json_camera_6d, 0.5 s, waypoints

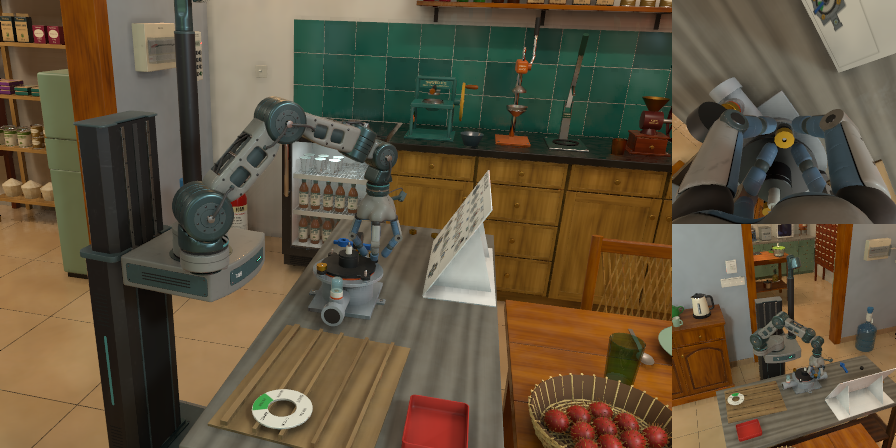R 102 71 1540, -3 94 34, -6 34 -94, 35, tips 0 -27 157, 28 0 157, 0 27 157, -26 0 157. Base. Camera 705, 3 -94 -34
{"arm": {"position": [0.102, 0.071, 1.540], "rotation": [0.998, 0.046, -0.048, -0.061, 0.337, -0.939], "gripper": 0.035, "thumb": [0.000, -0.027, 0.157], "index": [0.028, 0.000, 0.157], "middle": [0.000, 0.027, 0.157], "ring": [-0.026, 0.000, 0.157]}, "base": [0.000, 0.000, 0.000]}

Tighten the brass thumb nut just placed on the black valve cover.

{"arm": {"position": [0.101, 0.072, 1.540], "rotation": [0.420, -0.298, 0.857, 0.907, 0.171, -0.386], "gripper": 0.040, "thumb": [0.000, -0.029, 0.157], "index": [0.028, 0.000, 0.157], "middle": [0.000, 0.029, 0.157], "ring": [-0.029, 0.000, 0.157]}, "base": [0.000, 0.000, 0.001]}
